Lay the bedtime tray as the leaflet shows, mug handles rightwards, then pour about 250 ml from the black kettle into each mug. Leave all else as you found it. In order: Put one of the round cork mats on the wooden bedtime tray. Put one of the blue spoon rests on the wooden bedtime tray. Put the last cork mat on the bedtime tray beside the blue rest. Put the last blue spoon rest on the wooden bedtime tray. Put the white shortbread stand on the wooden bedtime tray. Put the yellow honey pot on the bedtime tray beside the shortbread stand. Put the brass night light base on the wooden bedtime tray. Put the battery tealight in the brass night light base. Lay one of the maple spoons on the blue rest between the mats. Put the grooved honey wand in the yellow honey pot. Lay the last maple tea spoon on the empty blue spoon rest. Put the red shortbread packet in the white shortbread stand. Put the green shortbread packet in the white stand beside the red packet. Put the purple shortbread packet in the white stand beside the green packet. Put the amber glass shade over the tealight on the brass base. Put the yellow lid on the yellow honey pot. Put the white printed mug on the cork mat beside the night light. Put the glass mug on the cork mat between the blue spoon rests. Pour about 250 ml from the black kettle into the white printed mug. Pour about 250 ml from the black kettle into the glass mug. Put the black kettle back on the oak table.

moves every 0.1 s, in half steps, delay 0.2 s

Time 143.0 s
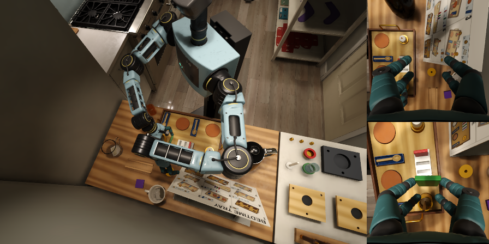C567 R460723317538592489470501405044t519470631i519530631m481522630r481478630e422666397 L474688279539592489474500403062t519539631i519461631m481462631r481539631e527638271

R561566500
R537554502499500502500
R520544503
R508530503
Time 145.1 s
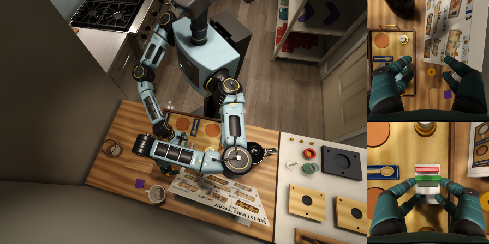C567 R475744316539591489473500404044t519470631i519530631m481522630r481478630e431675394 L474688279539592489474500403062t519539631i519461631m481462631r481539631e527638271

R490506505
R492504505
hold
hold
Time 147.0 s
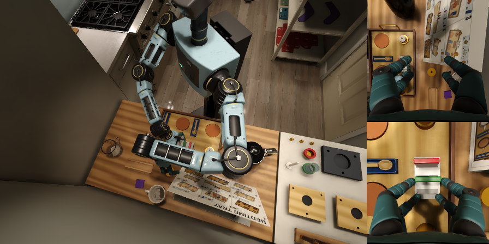C567 R472744317539591489473500404050t519467631i519533631m481525630r481475630e430675394 L473689279539592489473500404062t519539631i519461631m481462631r481539631e527638271

R476420535m500505500r500495500 L470526495521564504500e490496501
R452428562502500504500i500499500m500503500 L464530494526578504500
R433444590504500509500 L459532494527584505500
R418464609506498518500 L459534494529586506500
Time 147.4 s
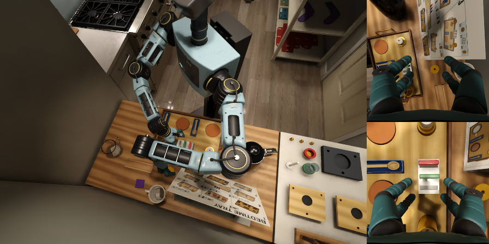C567 R469734320539592489473499404059t519463631i519538631m481535631r481464631e422670399 L470692278534593488448508415062t519539631i519461631m481462631r481539631e525637271

R410480619507498523500 L459534494529588506500
R408490622509500527500 L460534492529588506500
R407496624511500528500 L461534490529588506500
R406500625511500528500 L461534490529588506500
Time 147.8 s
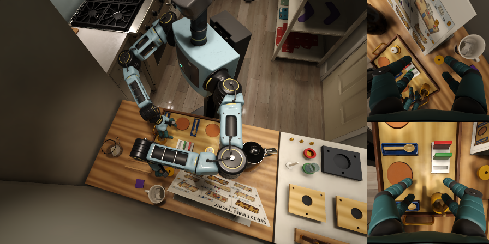C567 R458728334531594490474499404058t519463631i519537631m481537631r481464631e413665410 L463697277527596489418517446062t519539631i519461631m481462631r481539631e524639271

R406502625509500527500 L463532491531588507500
R406502625509500527500 L462532493531588507500
R407502624510500525500 L462532493529588506500e472508504
R413506618510500522500 L463532491529588506500
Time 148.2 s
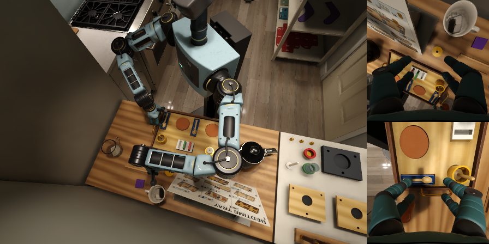C567 R442728354516599494473499404058t519463631i519537631m481537631r481464631e405659427 L457703275520598494402520496062t519539631i519461631m481462631r481539631e521641271

R420514606507500519500 L463530491529588506500
R442526579 L463530491531588507500
R464534551 L463530491529590506500
R484530526 L459534491520588498500
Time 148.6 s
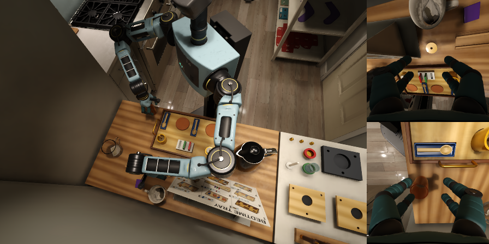C567 R427729373503600498473499404058t519463631i519537631m481537631r481464631e403655444 L450709273517599503412513546062t519539631i519461631m481462631r481539631e517643272

L457538490511588490500
R498506503502500501500 L451540491499588483500
L448542493490588478500
L449542495484588476500
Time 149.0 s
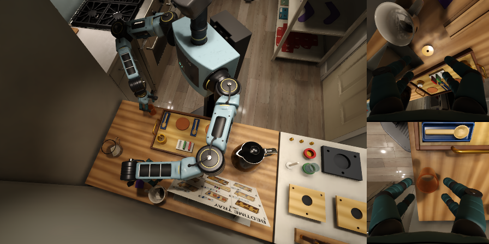C567 R422734379501600499474499404058t519463631i519537631m481537631r481464631e403656450 L442715271521597506451505587062t519539631i519461631m481462631r481539631e504647275

L449542495482590475500
L452540494482590475500
L454538495482590475500
L457538494482588475500
